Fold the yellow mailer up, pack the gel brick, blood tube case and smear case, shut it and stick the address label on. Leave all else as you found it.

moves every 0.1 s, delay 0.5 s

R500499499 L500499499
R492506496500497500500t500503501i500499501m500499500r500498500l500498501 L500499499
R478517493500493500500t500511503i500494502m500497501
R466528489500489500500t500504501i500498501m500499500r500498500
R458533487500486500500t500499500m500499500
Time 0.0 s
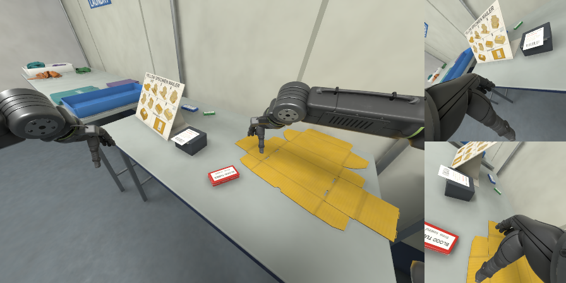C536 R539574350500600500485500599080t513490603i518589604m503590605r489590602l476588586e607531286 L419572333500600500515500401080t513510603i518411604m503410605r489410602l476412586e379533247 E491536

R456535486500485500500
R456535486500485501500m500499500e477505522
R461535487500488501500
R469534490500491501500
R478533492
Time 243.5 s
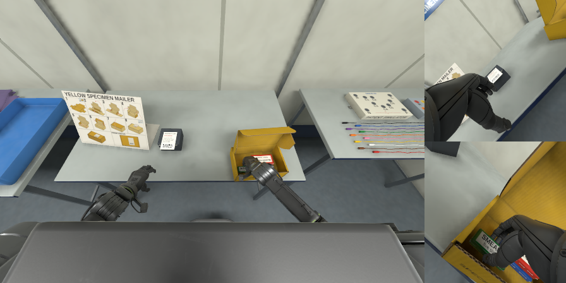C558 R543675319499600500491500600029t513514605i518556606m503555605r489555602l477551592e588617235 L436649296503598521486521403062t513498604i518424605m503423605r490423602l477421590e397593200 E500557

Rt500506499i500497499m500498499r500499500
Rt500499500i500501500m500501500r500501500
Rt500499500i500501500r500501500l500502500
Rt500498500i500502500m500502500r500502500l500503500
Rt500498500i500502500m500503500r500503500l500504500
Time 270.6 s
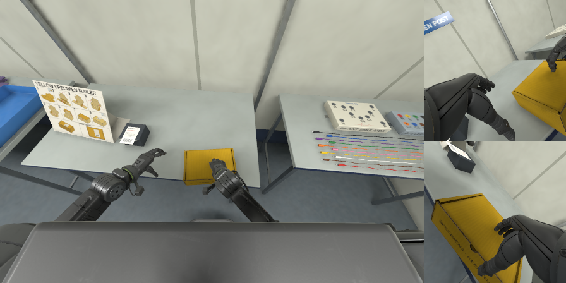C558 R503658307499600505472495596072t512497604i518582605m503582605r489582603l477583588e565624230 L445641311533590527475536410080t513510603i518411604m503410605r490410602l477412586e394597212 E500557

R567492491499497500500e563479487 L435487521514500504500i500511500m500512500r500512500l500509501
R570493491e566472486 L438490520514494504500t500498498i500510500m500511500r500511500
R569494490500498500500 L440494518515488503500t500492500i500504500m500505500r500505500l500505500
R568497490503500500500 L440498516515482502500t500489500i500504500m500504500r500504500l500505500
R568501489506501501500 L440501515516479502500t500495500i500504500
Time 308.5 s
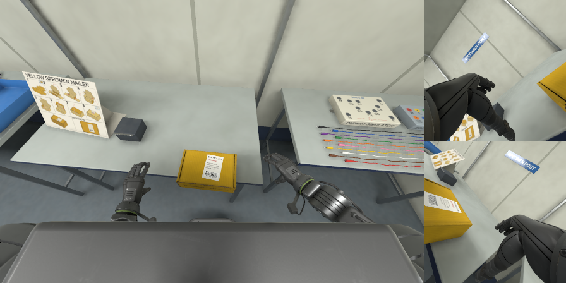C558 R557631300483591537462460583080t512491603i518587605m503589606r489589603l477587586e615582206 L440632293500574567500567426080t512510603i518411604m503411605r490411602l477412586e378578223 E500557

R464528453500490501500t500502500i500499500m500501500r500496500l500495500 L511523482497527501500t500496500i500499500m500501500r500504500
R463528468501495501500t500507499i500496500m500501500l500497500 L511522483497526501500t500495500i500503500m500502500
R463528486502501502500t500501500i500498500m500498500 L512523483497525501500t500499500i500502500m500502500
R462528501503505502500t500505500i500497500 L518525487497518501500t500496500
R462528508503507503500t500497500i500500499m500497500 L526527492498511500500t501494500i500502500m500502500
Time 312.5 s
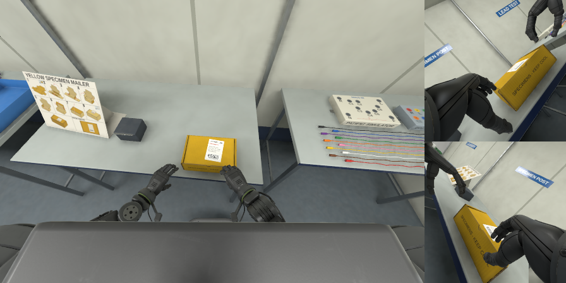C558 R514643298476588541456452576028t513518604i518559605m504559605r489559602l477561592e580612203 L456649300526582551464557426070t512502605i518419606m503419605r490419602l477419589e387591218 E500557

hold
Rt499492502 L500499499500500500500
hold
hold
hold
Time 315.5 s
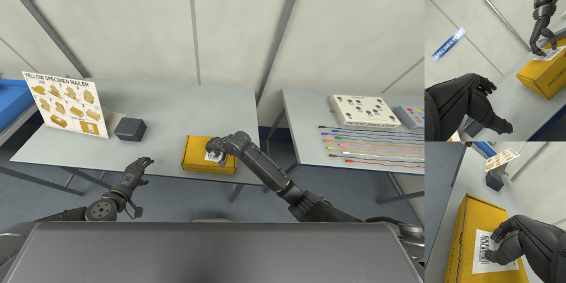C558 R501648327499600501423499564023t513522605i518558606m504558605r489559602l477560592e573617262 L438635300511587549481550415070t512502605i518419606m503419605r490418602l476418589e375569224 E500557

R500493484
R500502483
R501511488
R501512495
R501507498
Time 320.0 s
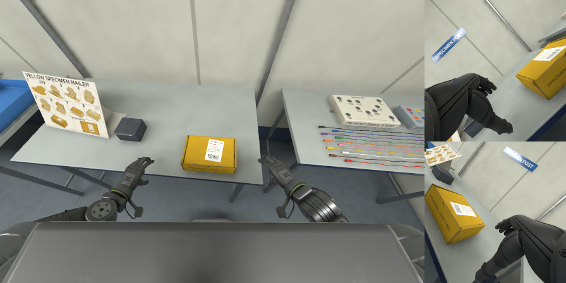C558 R551631298485591538468459585080t513490603i518589604m503589605r489590602l477585587e604592198 L438635300511587549481550416070t512502605i518419606m503419605r490418602l476418589e375569225 E500557

hold
hold
hold
hold
hold
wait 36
done
